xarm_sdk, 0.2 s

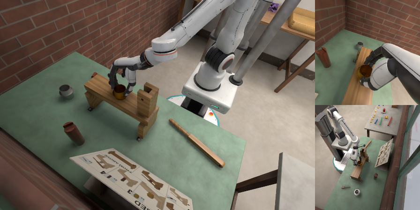R 484 -329 207, 31 -7 -95, -14 -99 3, 48, tips 22 31 176, 33 100 178, 9 99 177, -15 61 80, -31 60 72. Base. Camera 850 11 757, -56 -22 -80, -49 86 11
arm.set_servo_cartesian([483.9, -329.2, 207.3, 178.3, -18.6, -7.8])
arm.set_gripper_position(297)
arm.move_thumb(22.1, 30.7, 176.4)
arm.move_index(33.2, 100.0, 178.1)
arm.move_middle(9.1, 99.5, 177.4)
arm.move_ring(-14.7, 61.5, 79.6)
arm.move_little(-31.3, 59.6, 71.8)
base.move(0.0, 0.0, 0.0)

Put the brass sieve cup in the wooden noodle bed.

arm.set_servo_cartesian([483.2, -328.7, 202.8, 178.3, -18.6, -7.8])
arm.set_gripper_position(204)
arm.move_thumb(24.3, 59.8, 169.3)
arm.move_index(31.2, 83.9, 174.1)
arm.move_middle(7.9, 86.8, 173.1)
arm.move_ring(-15.0, 61.9, 79.4)
arm.move_little(-30.7, 59.5, 71.7)
